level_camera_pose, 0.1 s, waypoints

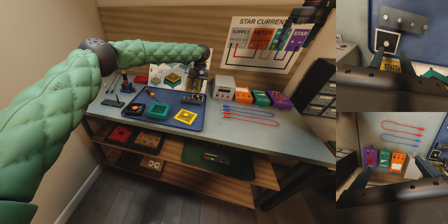R 510 114 583, 0 100 0, -99 0 -11, 110. L 176 388 724, 0 100 0, -95 0 30, 40. Camera 1260, 0 62 78, 100 0 0
R628528396500600500401500489110 L544597431500600500405500530040

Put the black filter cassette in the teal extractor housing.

R628528395500600500401500489110 L547600429500600500405500531040
